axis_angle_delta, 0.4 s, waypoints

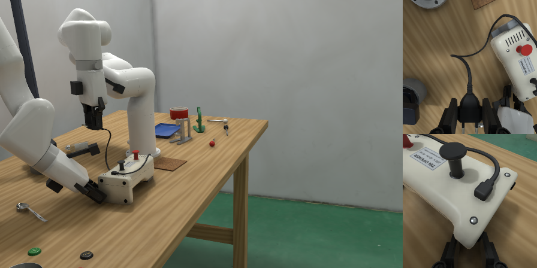R 346 45 31, 18 68 -71, 97 -25 0, 29. L 196 110 195, 0 -2 -100, 99 12 0, 34. Camera 1381 -298 502, -80 53 -28, 56 83 -2

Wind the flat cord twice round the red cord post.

right position: 0.0 0.0 0.0; rotation: 0.30 0.52 0.80 0.3; gripper: 0.0
left position: 0.0 0.4 -0.6; rotation: 0.46 0.36 0.81 0.6; gripper: 0.0
